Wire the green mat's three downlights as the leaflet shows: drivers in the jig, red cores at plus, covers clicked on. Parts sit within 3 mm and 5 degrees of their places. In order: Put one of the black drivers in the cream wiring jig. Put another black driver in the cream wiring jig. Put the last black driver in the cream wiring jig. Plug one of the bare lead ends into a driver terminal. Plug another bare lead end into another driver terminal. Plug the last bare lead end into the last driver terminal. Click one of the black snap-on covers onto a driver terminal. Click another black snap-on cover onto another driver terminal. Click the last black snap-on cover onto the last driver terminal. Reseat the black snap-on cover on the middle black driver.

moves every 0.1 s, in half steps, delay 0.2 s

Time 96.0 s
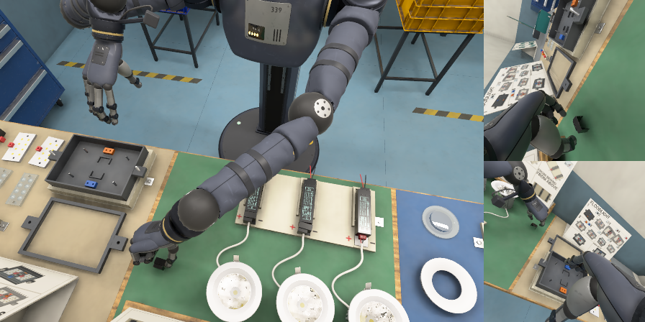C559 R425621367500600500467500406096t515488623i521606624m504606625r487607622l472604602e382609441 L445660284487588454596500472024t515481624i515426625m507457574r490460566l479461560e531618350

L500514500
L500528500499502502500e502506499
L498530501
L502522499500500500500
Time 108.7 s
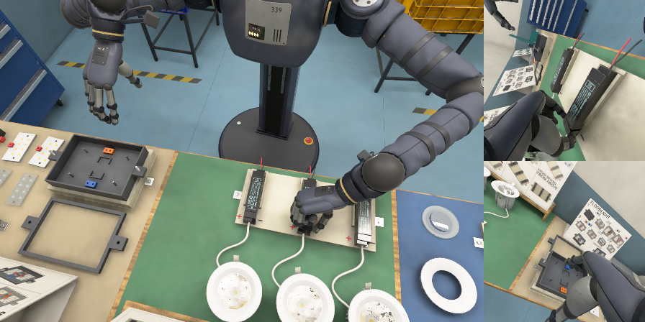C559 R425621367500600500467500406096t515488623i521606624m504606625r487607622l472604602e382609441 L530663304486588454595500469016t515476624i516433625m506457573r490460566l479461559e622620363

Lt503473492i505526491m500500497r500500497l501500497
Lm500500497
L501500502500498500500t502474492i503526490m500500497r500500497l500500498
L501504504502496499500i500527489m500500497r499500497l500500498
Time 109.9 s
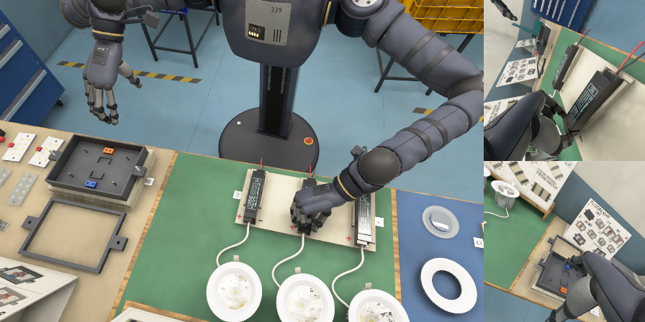C559 R425621367500600500467500406096t515488623i521606624m504606625r487607622l472604602e382609441 L530663304490588453598501480014t512474624i516434625m506456564r490459557l479460551e623620364

hold
L502502501
hold
Lt510473491i505525490
hold
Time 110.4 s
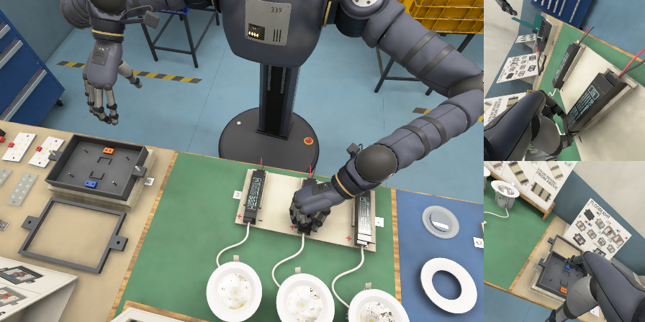C559 R425621367500600500467500406096t515488623i521606624m504606625r487607622l472604602e382609441 L530663304492588452599500484014t512474624i515435625m506455562r490457556l478458551e623620364

L502502501502496499500t511467487i506531486
L503504503502492499500t510465486i504533485
L504506505499488498500t510462484i505535483
L504506505499484498500i506534484
L503504503502482499500
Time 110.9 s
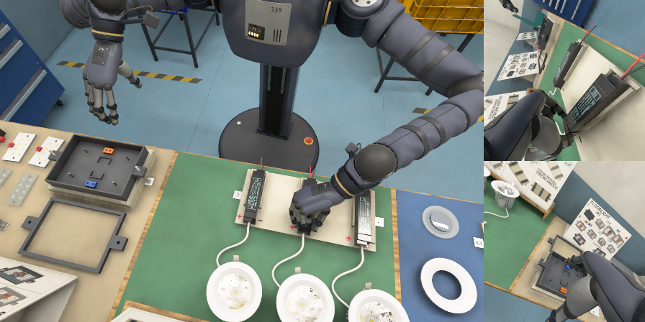C559 R425621367500600500467500406096t515488623i521606624m504606625r487607622l472604602e382609441 L530663304493588452599501488014t512474624i516435625m506455562r490457556l478458551e623620364

L503504503502484499500t514462484
L503504503500488500500
L505502503499492498500t516461483i506533485
hold
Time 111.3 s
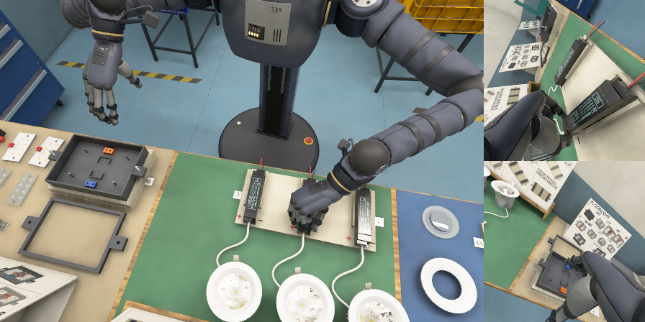C559 R425621367500600500467500406096t515488623i521606624m504606625r487607622l472604602e382609441 L529664305498588452600501498014t509475624i515436624m506455562r490457556l478458551e623620364

hold
Lt517461483
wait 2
L506504505501488498500t518461482
L504504505501478498500
L504504507501478498500
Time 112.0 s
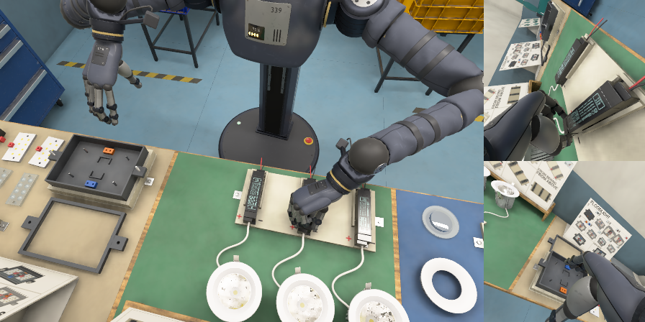C559 R425621367500600500467500406096t515488623i521606624m504606625r487607622l472604602e382609441 L529663304499588452600501499014t509475624i516436625m506455562r490457556l478458551e623620364

L506504507499482498500t520460482
L506504507499486498500
L506504505501492498500
hold
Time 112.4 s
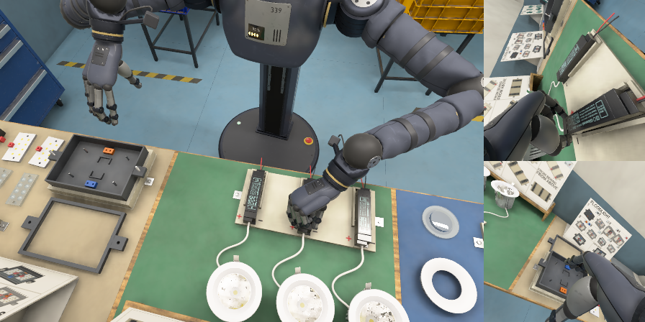C559 R425621366500600500467500406096t515488623i521606624m504606625r487607622l472604602e382609441 L529664305504588452599501511014t508475624i517436625m506455562r490457556l478458551e623621363

hold
hold
L506504505501490498500
L506502507501484498500
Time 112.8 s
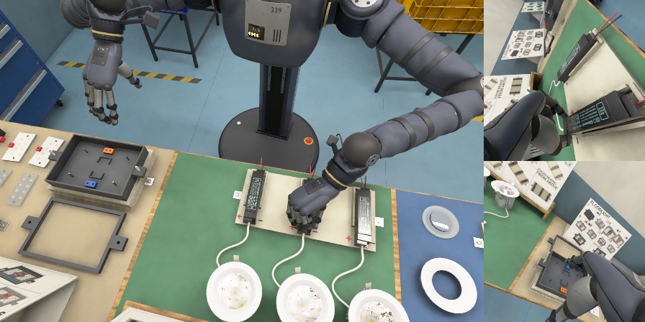C559 R425621367500600500467500406096t515488623i521606624m504606625r487607622l472604602e382609441 L529663305505588452599501512014t509475624i517436625m506455562r490457556l478458551e623621363

L506502507501482498500
L506504505499484498500
L506504505499488498500
hold
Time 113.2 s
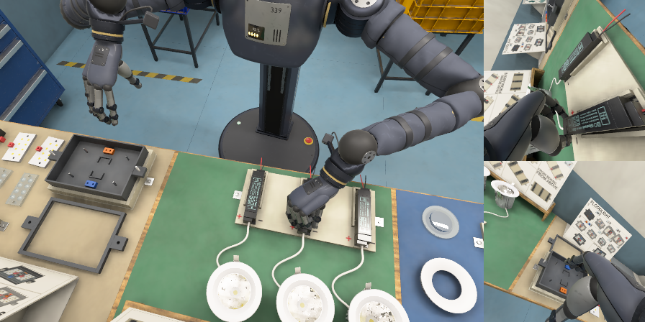C559 R425621367500600500467500406096t515488623i521606624m504606625r487607622l472604602e382609441 L529663305509588453598501520015t510475624i517435625m506455562r490457556l478458551e622621363

hold
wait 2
Rt505503501i500503499
Rt534524502i501513494m500508499r500503499 Lt519460482i505534485
Rt557554489i503522488m500522494r499512496l498504497
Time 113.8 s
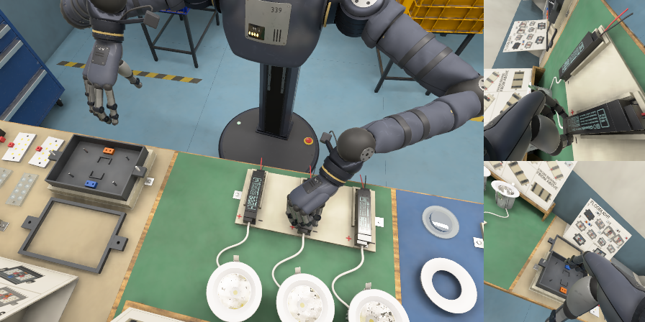C559 R425621367500600500467500406096t515488623i521606624m504606625r487607622l472604602e382609441 L530663305509587452598501521015t511475624i517435625m506455562r490457556l478458551e622622363

Rt552579468i505531477m500535486r497525488l494507495
Rt514587454i504523481m500531484r496527484l491513489
Rt484564462m501520487r497519487l491515486
Rt477534481i501506493m501512489r498510491l494511489
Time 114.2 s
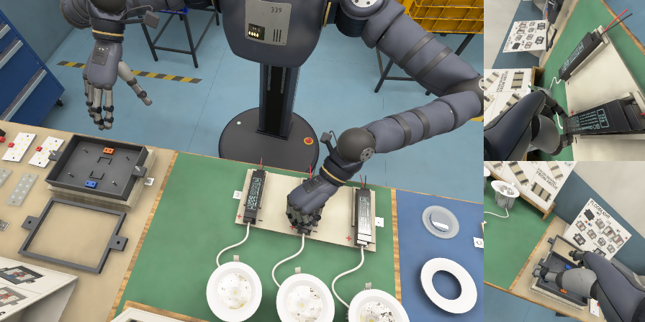C559 R425621367500600500467500406066t579554604i525632609m504636616r485626614l469607600e382609441 L530663305509588453598501520015t511475624i516435625m506455562r490457556l478458551e622622363

Rt490508497i500501499m500505495r499504496
Rt497494506i494480515m499482512r500493506l498502498
Rt493480512i491447525m499433521r502454519l501480511
Rt483467510i492424518m501402489r505413500l510440509
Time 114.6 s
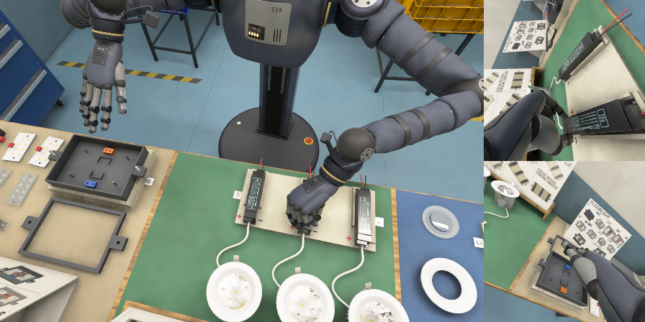C559 R425621367500600500467500406028t560601577i525637605m504651604r483640602l462618591e382609441 L530663305509588453598501520015t511475624i516435625m506455562r490457556l478458551e622622363

Rt471458501i498434505m502421459r506416461l515425480
Rt473463493i501462497m503462453r505451450l512448457
Rt482477494i501486497l508482465
Rm501498491l503498486
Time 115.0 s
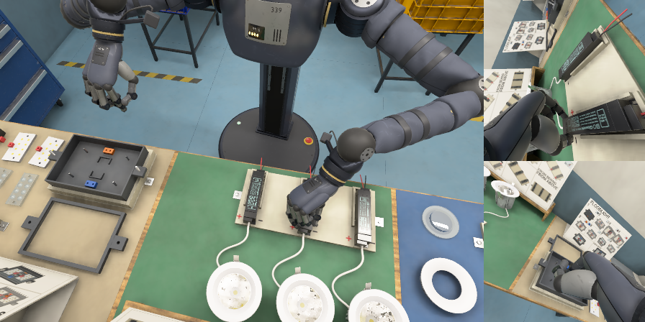C559 R425621367500600500467500406000t532556585i517553626m506546583r489542580l475540577e382609441 L530663305509588453598501520015t511475624i516435625m506455562r490457556l478458551e622622363

Rt496498498i500496499r500500494l501500495
Rt498498499m500500499 L500500500500500500500
Rt498498499l500500497
Rt499499498r500500499l500500499 Lt519459481i506532486
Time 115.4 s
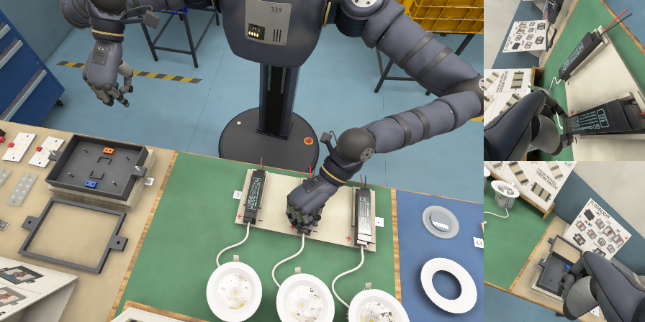C559 R425621367500600500467500406000t523545582i517549625m507544574r490540567l478539561e382609441 L529663305508588452598501519015t511475624i516435625m506455562r490457556l478458551e622621363

Rt498500498r500500499
Rt499500499 L500500500500500500500
hold
hold
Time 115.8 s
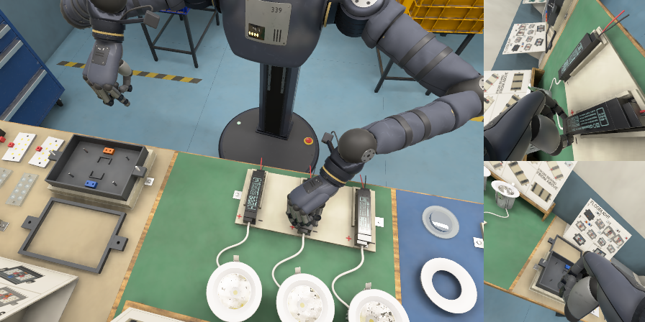C559 R425621367500600500467500406000t521544580i517548625m506544574r490540566l478539560e382609441 L529663305508588452598501518015t511475624i515435625m506455562r490457556l478458551e622621363

hold
R522506491496498501500 Lt514470490i504523492
R547512482492494502500 L500500500502496499500t505491498i501507498
R569518471490492503500 L503502497515498500500t500501500i500499500
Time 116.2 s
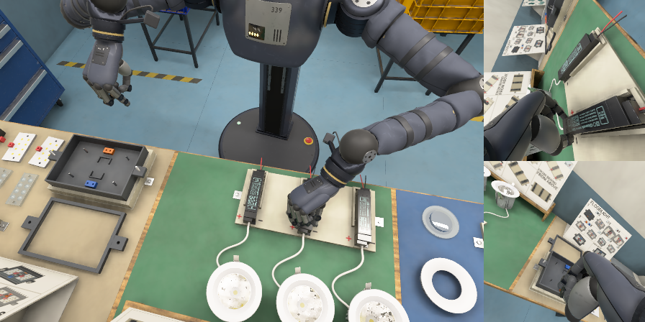C559 R425621366500600499467499406000t521544580i517548625m506544574r490540566l478539560e382609441 L529663305507588452599501517015t512475624i515435625m506455562r490457556l478458551e622621363

R585524464487490504500 L507504494525508501500t499503500i499496500
R594526460485488505500 L505502490534524502500t499505500i499494501
R597526461485488505500 L505498488540534503500t500506500i500495501m500500501
R595526462485488505500 L500496487544536502500t502507500i500493501m500501505r500502504l500500503
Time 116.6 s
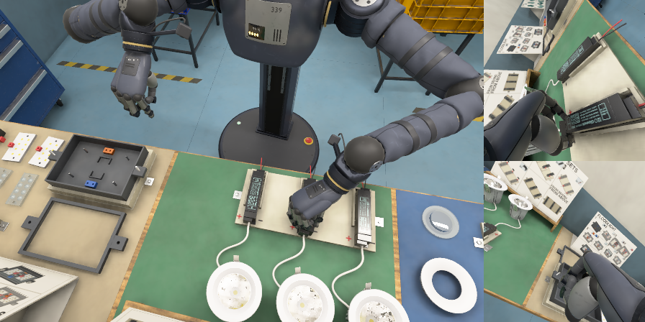C559 R442626359497600491474490404000t521544580i517548625m506544574r490540566l478539560e386612429 L530664305505593464599499511017t512477624i515434625m506455562r490457556l478458551e621621362

R593526462484488503500e549514431 L499498488543536498500t502503500i500495500m500502507r500501504l500501503
R593526460485488500500e554514434 L497496490538534495500t502500500m500501507r500502507l501502506
R594526460484488501500e557518437 L496498493534530494500m500500506l500501503
R595526462484488503500 L496500495526520495500t501499500m500499504r500501505l500500503
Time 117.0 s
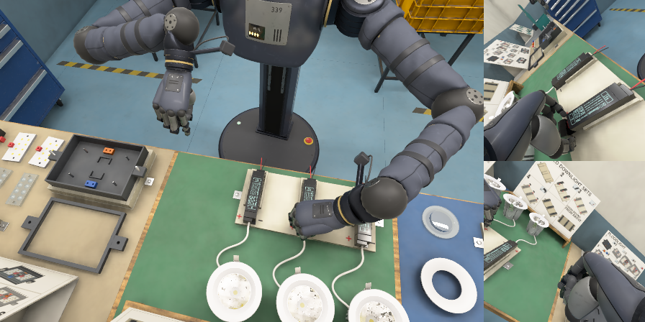C559 R463631350496598479483479404000t521544580i517548625m506544574r490540566l478539560e396616412 L530664303500600496599500483026t513483624i515426625m506457568r490459560l478459554e611621355

R593526462484488503500 L499498496513512496500t501499500m500499503r500500502l500500502
R596526464484488501500 L502500499505506496500r500500502
R596526464484488501500e564518456 Lm500500501
R593526462484488501500e566516462
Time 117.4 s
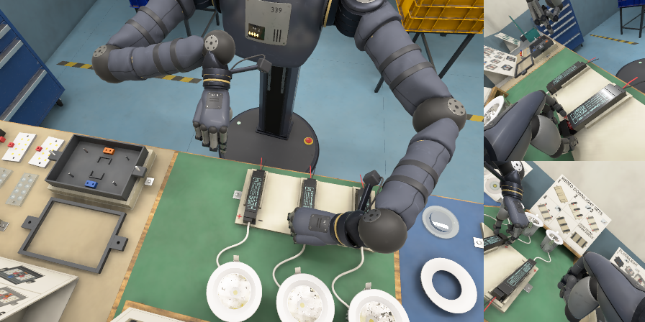C559 R484637341497595468492467406000t521544580i517548625m506544574r490540566l478539560e409620399 L530664303503599511595501469025t514481624i515426625m506456573r490460565l478460558e599621348

R593526460483488499500e563516467 Ll501501501
R593526460485488498500
R591528461485488498500
R583528463487490498500 L500498500
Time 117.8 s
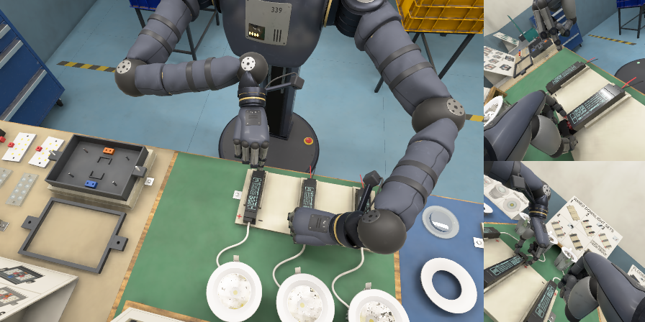C559 R506643331500590456501456410000t521544580i517548624m506544574r490540566l478539560e424624389 L530664303504599512595500469025t515481624i515426625m506456574r490460566l479461559e598621348

R573530464489492499500e558514485
R560534464e553512489
R549536467496498499500e546512493
R536538473
